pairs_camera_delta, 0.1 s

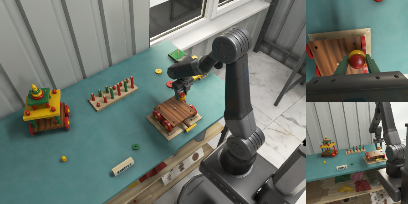R 154 -33 1362, 1 65 76, 79 -47 39, 46. Base. Camera 1131, 0 -65 -76

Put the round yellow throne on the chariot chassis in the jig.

position x=-26 y=+26 z=-34 rotation rx=-0.3 ry=-0.2 rz=+0.1 grip=-10 | base forward=+0 left=+0 turn_left=+0.0
